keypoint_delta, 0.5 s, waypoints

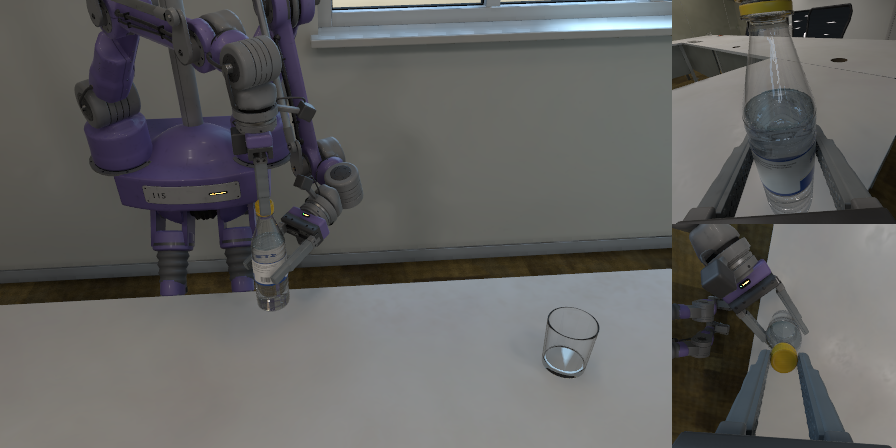R -130 522 895, 0 100 0, 20 0 -98, 31. L -140 654 883, -61 30 -73, -77 0 64, 58. Camera 768, -1 54 84, 100 2 0

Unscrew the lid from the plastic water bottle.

R500499500469500467531500534 L501499500501501498494501503
